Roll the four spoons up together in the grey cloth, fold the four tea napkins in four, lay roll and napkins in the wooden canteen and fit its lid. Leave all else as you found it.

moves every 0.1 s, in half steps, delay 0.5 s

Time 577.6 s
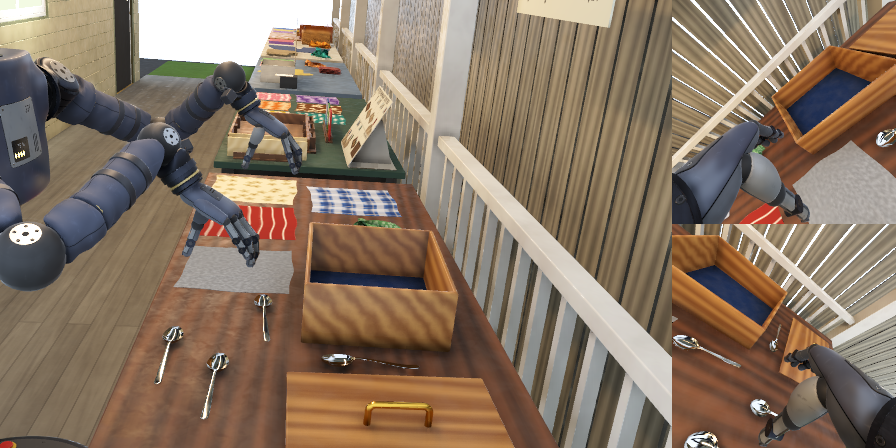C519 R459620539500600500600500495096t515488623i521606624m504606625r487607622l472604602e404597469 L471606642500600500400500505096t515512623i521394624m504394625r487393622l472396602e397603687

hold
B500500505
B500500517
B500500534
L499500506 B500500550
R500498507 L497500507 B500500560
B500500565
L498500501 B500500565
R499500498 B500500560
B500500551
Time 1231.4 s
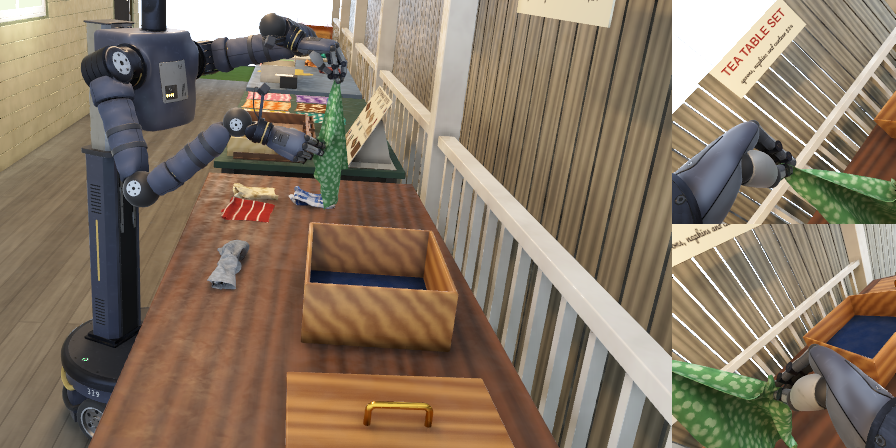C519 R499605693571538560564500424000t514539626i523550626m505550626r490543556l478542551e386638682 L508562718553585502419550531000t513458625i524453625m504451626r490457556l478458551e479547803

hold
hold
hold
hold
hold
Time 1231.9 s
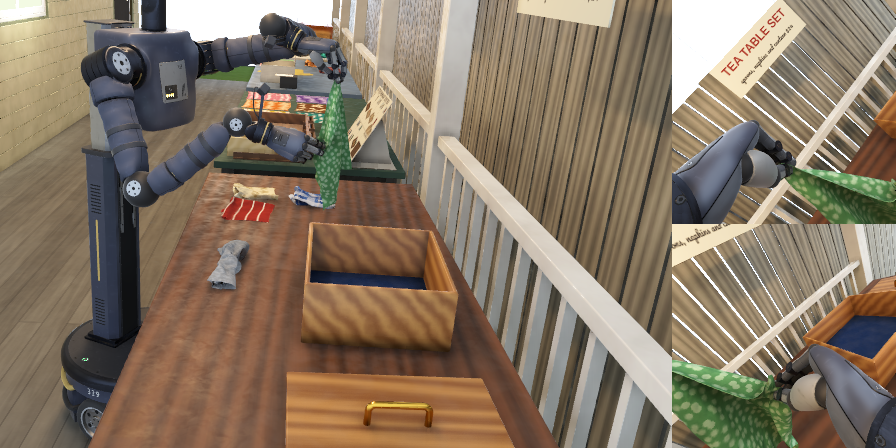C519 R499605693571538560564500424000t514539626i523550626m505550626r490543556l478542551e386638682 L508562718553585502419550531000t513458625i524453625m504451626r490457556l478458551e479547803

hold
hold
hold
hold
hold
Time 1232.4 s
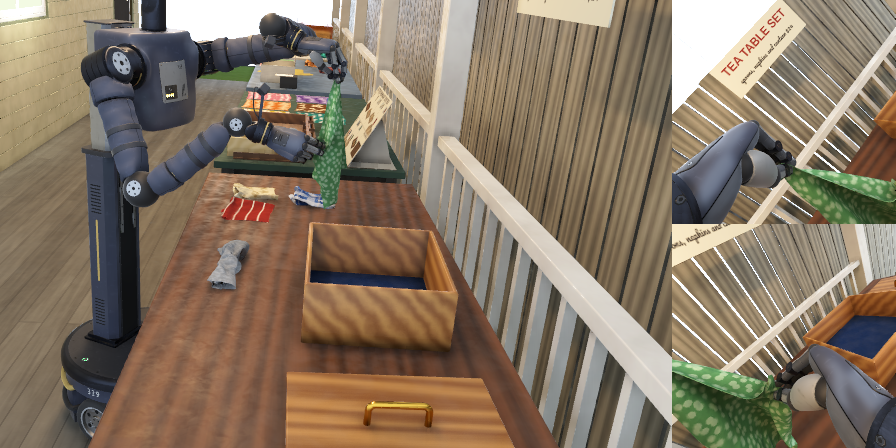C519 R499605693571538560564500424000t514539626i523550626m505550626r490543556l478542551e386638682 L508562718553585502419550531000t513458625i524453625m504451626r490457556l478458551e479547803

hold
hold
hold
hold
hold
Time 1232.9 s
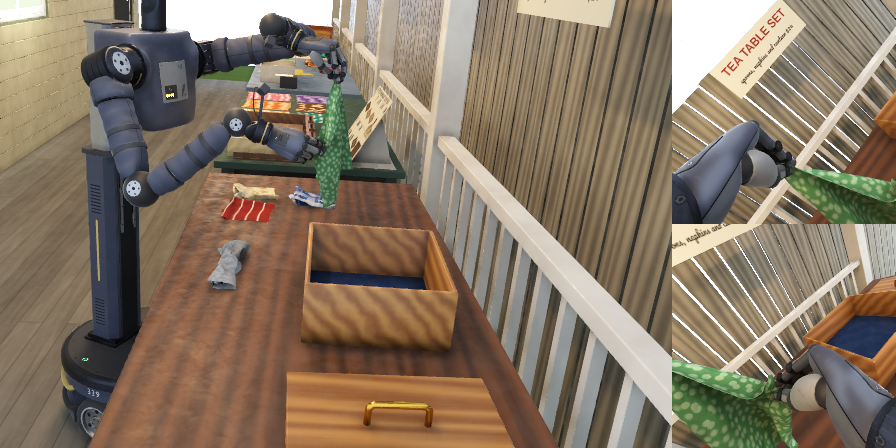C519 R499605693571538560564500424000t514539626i523550626m505550626r490543556l478542551e386638682 L508562718553585502419550531000t513458625i524453625m504451626r490457556l478458551e479547803

hold
hold
hold
R500500500500502500500
Rt502515494i499495498m501495496r500499502l500499501
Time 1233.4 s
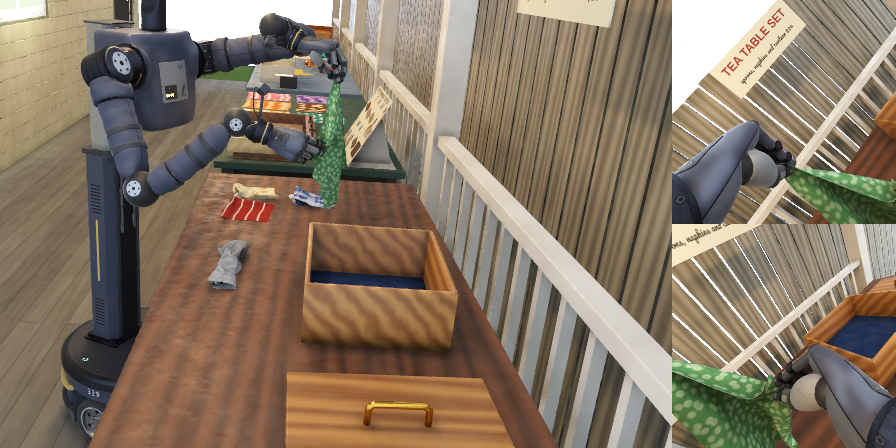C519 R499605693571538560564500424000t514539626i523550626m505550626r490543556l478542551e386638682 L508562718553585502419550531000t513458625i524453625m504451626r490457556l478458551e479547803

Rt501501498i501506500m501507499r500498506l501499504
Rt501490499i501515500m501516499l501498507
Rt500486499i500518500m500516499r500498508l501499504
Ri500513500m500513500
Rt500494500i500505500m500505500l500500502
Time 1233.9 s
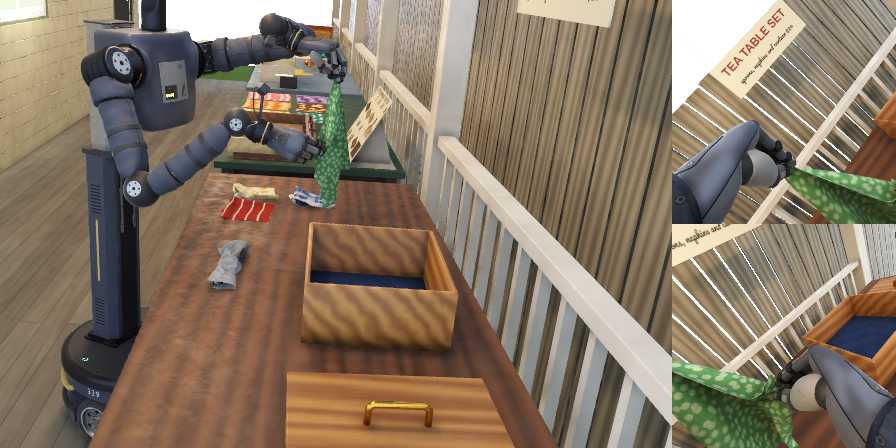C519 R499605693571538559564500423000t514539626i523550626m505550626r490543556l478542551e386638683 L508562718553585502419550531000t513458625i524453625m504451626r490457556l478458551e479547803

Rm500501500
Ri500499500m500499500
Rl500500501
hold
hold
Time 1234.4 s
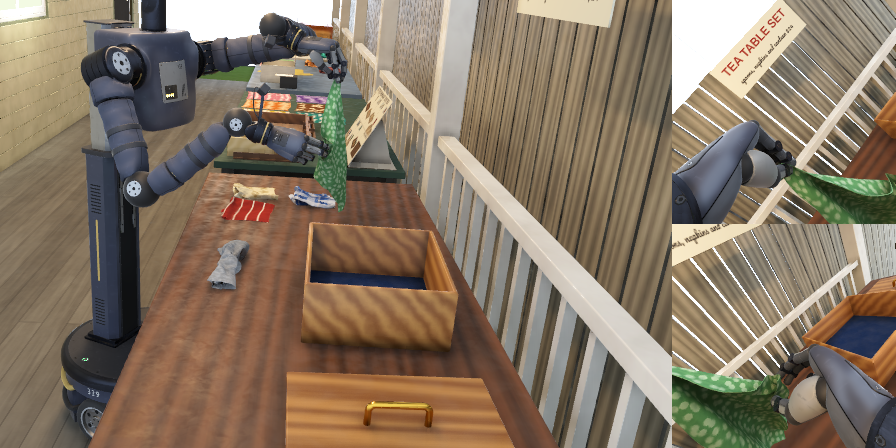C519 R499605693571538559564500423025t515527624i524568626m506568625r490540565l479540557e386638683 L508562718553585502419550531000t513458625i524453625m504451626r490457556l478458551e479547803

hold
Rl501499501
hold
hold
hold
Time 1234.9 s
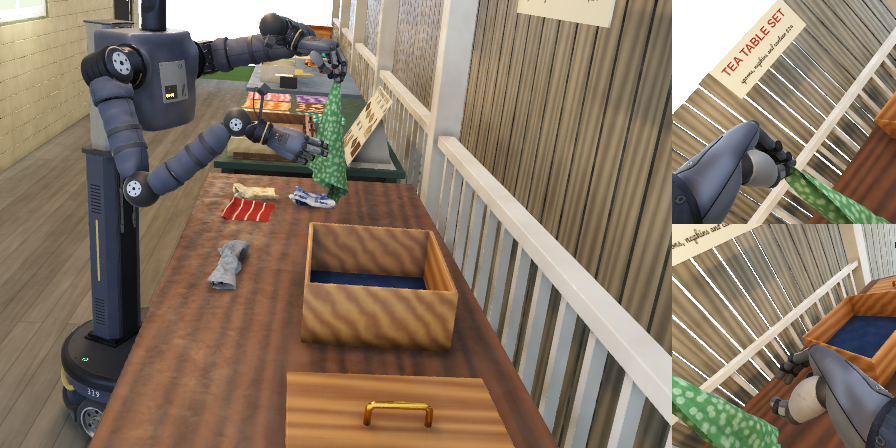C519 R499605693571538559564500423025t515527624i524567626m506567625r490540566l478540559e386638683 L508562718553585502419550531000t513458625i524453625m504451626r490457556l478458551e479547803

hold
hold
R495502496
R490502493
R486504488
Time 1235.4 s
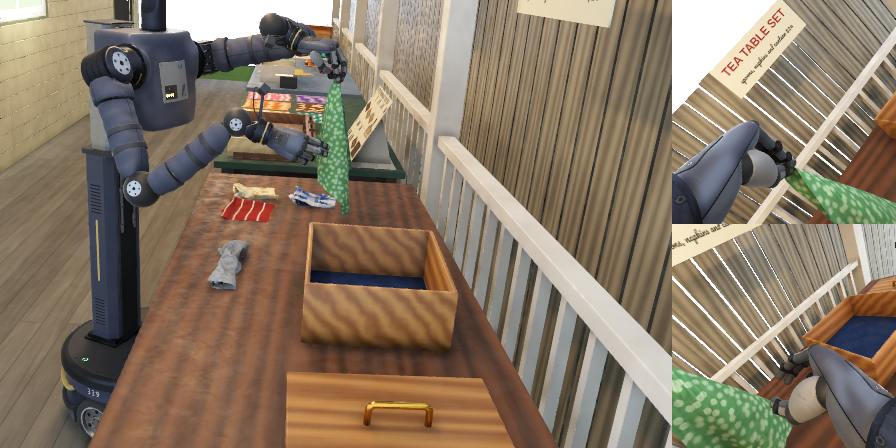C519 R499605693571538559564500423025t515527624i524567626m506567625r490540566l479539560e386638683 L508562718553585502419550531000t513458625i524453625m504451626r490457556l478458551e479547803

R484506484
R479508481
R475512479502498499500
R473518483503498498500
R472524488503500498500
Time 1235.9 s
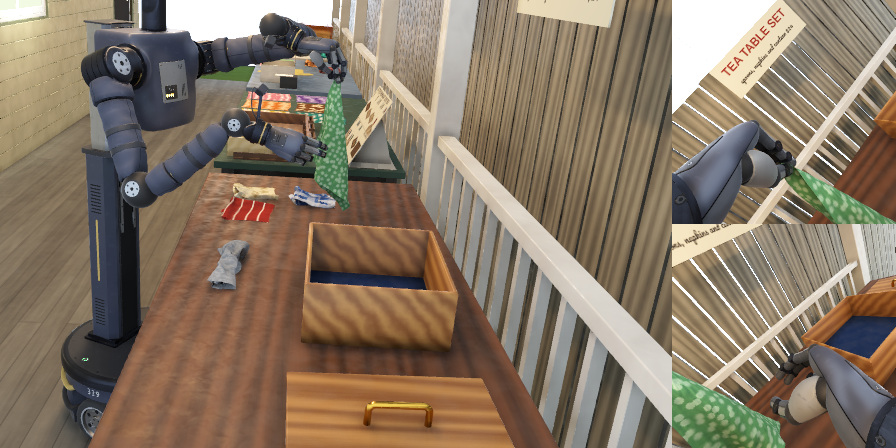C519 R497605692571538559564500423025t515527624i524567626m506567625r490540566l479539560e385639682 L508562718553585502419550531000t513458625i524453625m504451626r490457556l478458551e479547803

R473530493505500497500
R473532497505498494500
R477530499505498494500
R480528500504498495500
R483524500504498495500
